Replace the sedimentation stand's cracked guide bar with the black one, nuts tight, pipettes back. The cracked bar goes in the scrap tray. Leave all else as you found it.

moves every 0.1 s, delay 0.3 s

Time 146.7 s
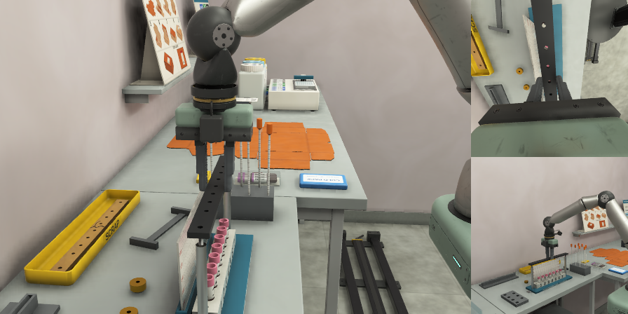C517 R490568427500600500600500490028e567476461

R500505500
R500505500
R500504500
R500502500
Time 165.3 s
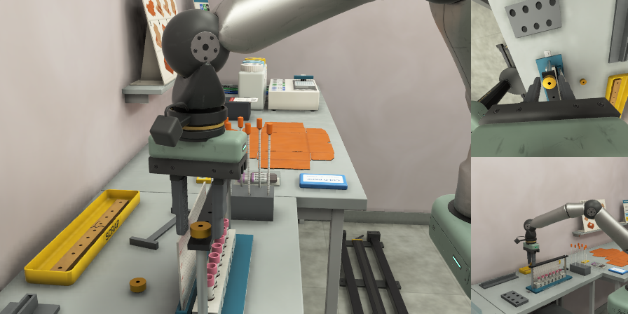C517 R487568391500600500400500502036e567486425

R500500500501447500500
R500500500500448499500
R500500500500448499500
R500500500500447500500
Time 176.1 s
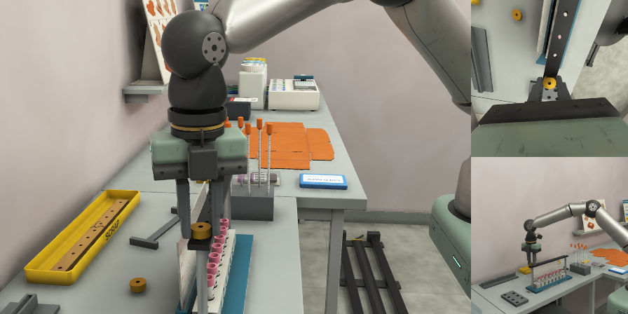C517 R487569391500600500600500501026e557487443

R499500499500554500500
R499500499500553501500
R499500499500553501500
R498500499500553500500
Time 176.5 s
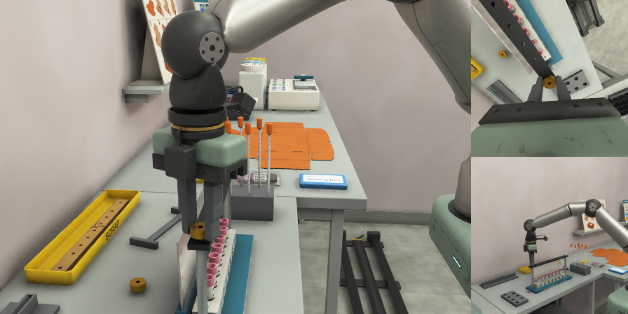C517 R487569391501600500570500429026e560486438

R498500499500554500500
R498500499500554501500
R498500499500553501500
R498500500500553501500
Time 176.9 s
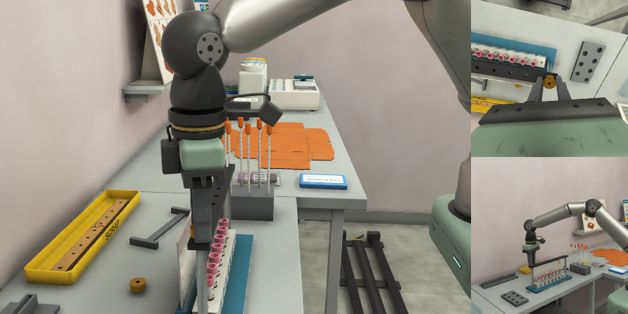C517 R487569391501600500497500400026e563486433

R498500500500554500500
R498500500500554500500
R498500500501554501500
R499500500501554500500
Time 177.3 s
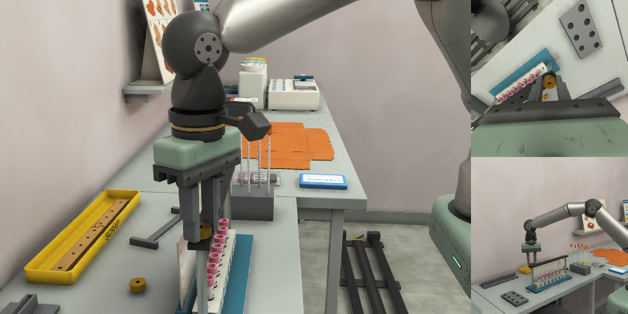C517 R487569391501600500426500433026e565486429

R499500500500553500500
R499499500500553501500
R499499500500550500500
R499499500500531500500
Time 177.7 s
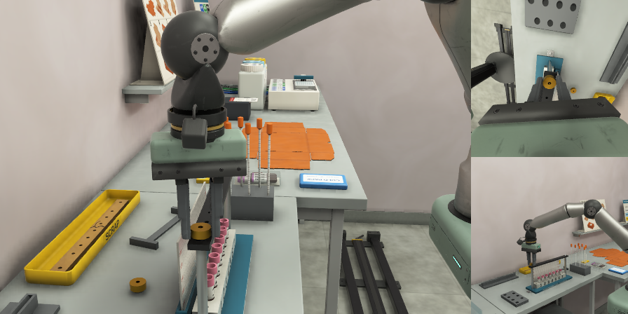C517 R487569391500600500400500507026e567486424

hold
hold
hold
R499499500500500500510
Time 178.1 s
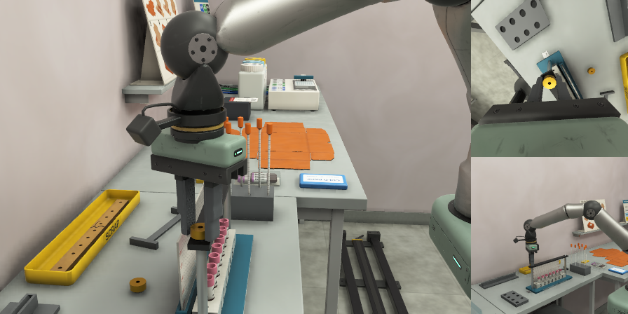C517 R487569391500600500415501552026e569487421

hold
hold
hold
R501501500500487500500
R501501500500466500500
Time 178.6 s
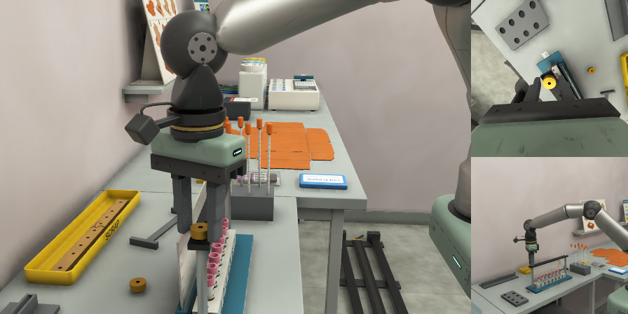C517 R486569391500600500415500553036e569487421

R500500501500452500500
R500500500500448500500
R500499500500448500500
R500499500500447500500
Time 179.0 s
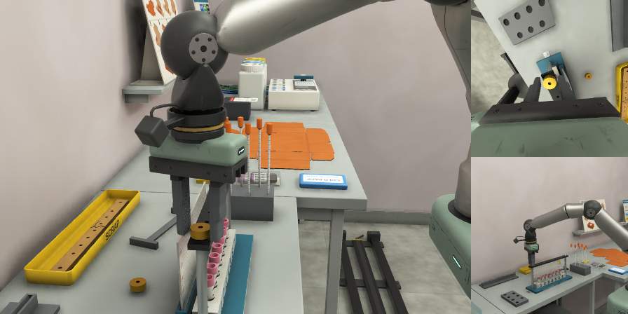C517 R487569391500600500402500521036e567487424

R499500500500447500500
R500501500500447500500
R500500500500447500500
R500500500500448500500
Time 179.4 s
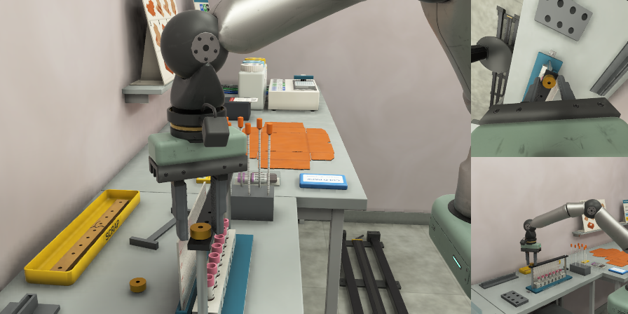C517 R487569391500600500417500444036e565486429

R500500500500448500500
R500500500500447500500
R500500500500447500500
R500501500500447499500
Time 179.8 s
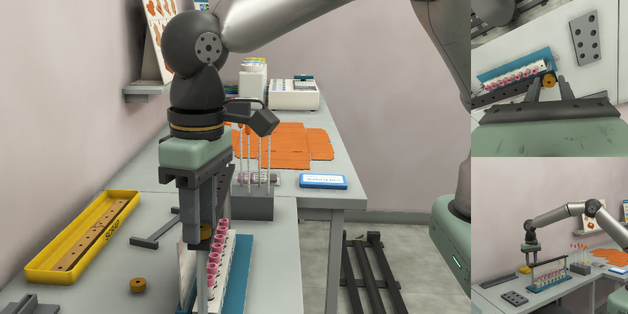C517 R487569391500600500482500402036e563486433

R501501500500447499500
R500500500500448500500
R500500500500448500500
R500500500500447500500
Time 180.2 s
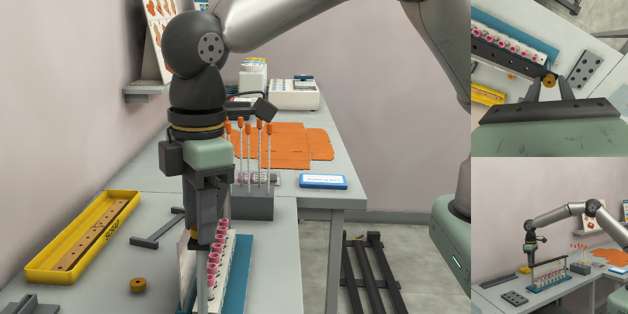C517 R487569391500600500559500419036e560486438

R500500500500447500500
R500500500500447500500
R500500500500448500500
R500500500500448500500
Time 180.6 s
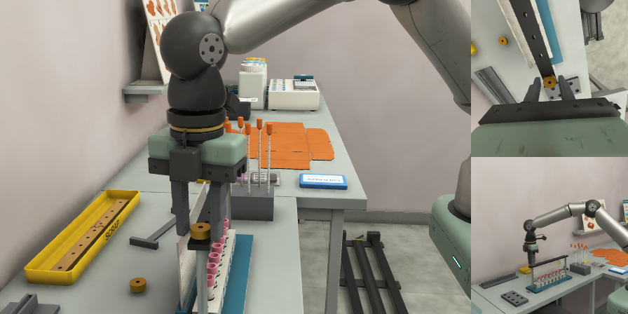C517 R487569391500600500599500487036e557487442

R500500500500447500500
R500500500500447500500
R500500500500447500500
R500501500500447500500
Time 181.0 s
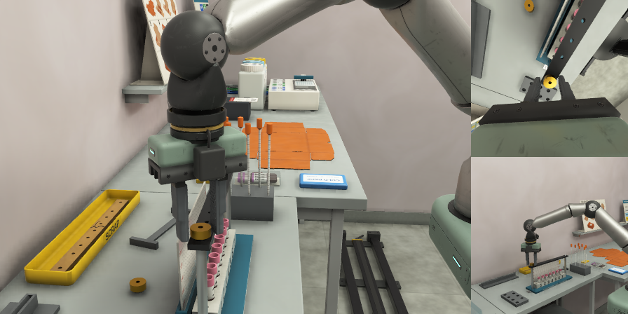C517 R487569391500600500579500562036e554489447

R500500500500460500500
R501500500500481500500
hold
hold
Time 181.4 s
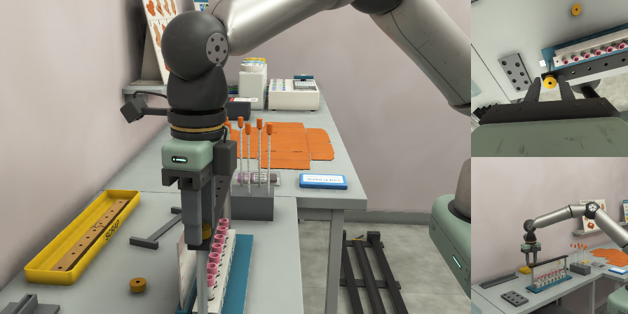C517 R487569391500600500512500599036e551491451

R500500499500501499464
hold
R499500500500500500500
hold
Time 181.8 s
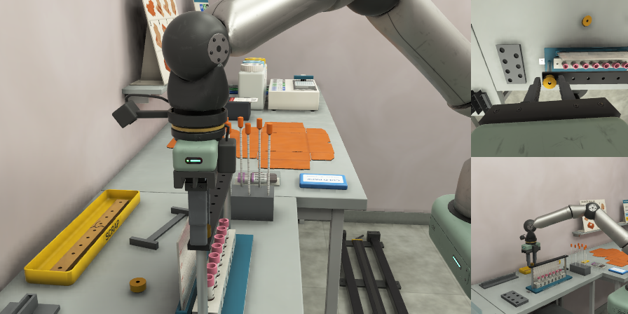C517 R487569391500600500502500600036e551491451

R499500499499512501500
R499500499499535501500
R499500499500550500500
R499500499500555500500
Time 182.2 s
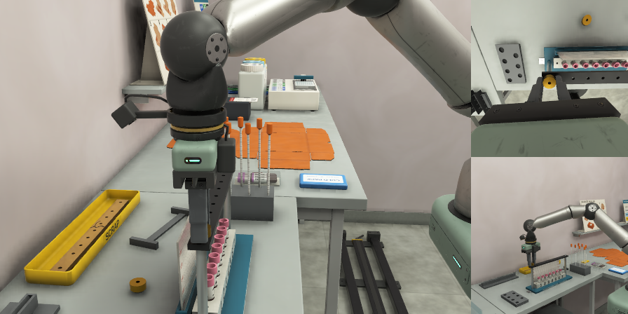C517 R487569391500600501505499600025e551491451

R499500499500556501500
R499500499500556501500
R499500499500555501500
R499500499500555501500
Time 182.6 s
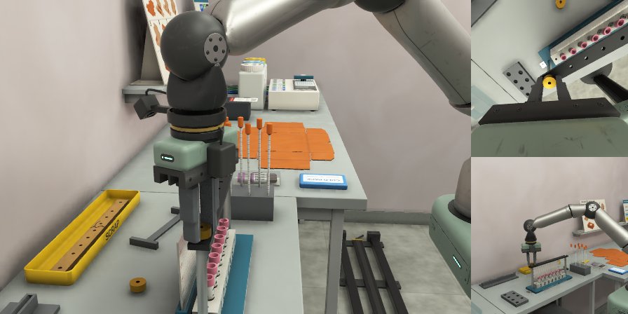C517 R487569391500600500571500571025e554489446

R499500499500555501500
R499500499500556501500
R499500499500556501500
R499500499500556501500
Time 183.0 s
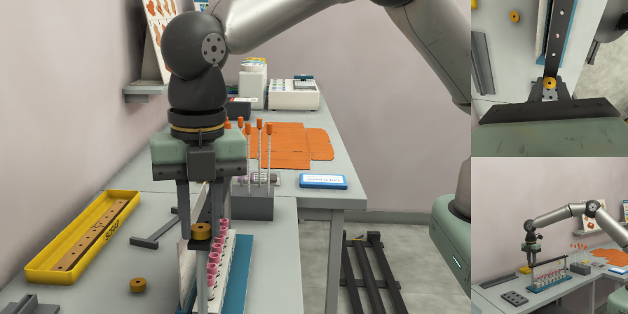C517 R487569391500600500600500495025e558487442

R499500499500555500500
R499500499500555500500
R499500499500556501500
R499500499500556500500
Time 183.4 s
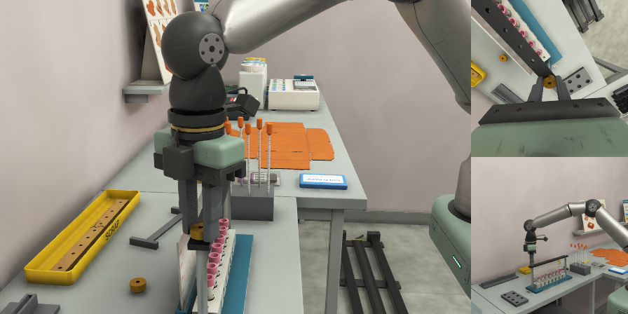C517 R487569391500600500563500422025e561486437

R499500499500555500500
R499500499501555500500
R499500500501556500500
R499499500500556500500
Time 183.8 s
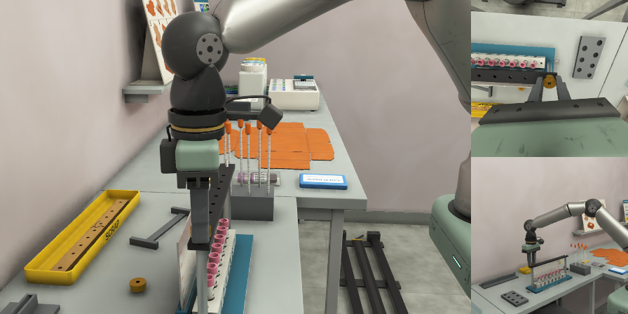C517 R487569391500600500484500401025e563486432

R499499500500547500500
R499499500501532500500
R499499499501523500500
R499499499500521501500
